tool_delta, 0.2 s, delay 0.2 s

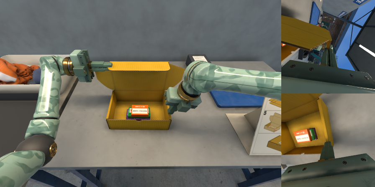R 122 420 310, -22 96 15, 98 22 2, 0. L -117 270 403, 100 -1 -1, -1 -99 11, 2. Base. Head 0 46. Camera 515, 0 72 70, 100 0 0

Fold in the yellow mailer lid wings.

R499500502500500500500 L507474501500500575498 B500500500
